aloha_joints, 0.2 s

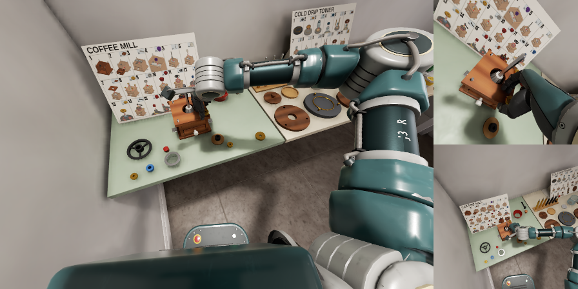R joints 103 30 -102 113 62 -68 76, 525 30 120, -1 0 -100, 96 26 -1, 30, tips 15 23 124, 24 69 125, 6 69 125, -10 41 66, -21 39 59. Torso joints 565. Base. Camera 124 -6 513, 54 -4 -84, -7 -100 0
[1.792, 0.529, -1.787, 1.974, 1.078, -1.186, 1.325, 0.31, 0.015, 0.023, 0.124, 0.024, 0.069, 0.125, 0.006, 0.069, 0.125, -0.010, 0.041, 0.066, -0.021, 0.039, 0.059, 0.565, 0.000, 0.000, 0.000]

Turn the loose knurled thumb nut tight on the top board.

[1.792, 0.633, -1.790, 2.038, 1.069, -1.173, 1.289, 0.29, 0.016, 0.026, 0.124, 0.024, 0.069, 0.126, 0.006, 0.069, 0.125, -0.010, 0.041, 0.065, -0.022, 0.039, 0.059, 0.565, 0.000, 0.000, 0.001]
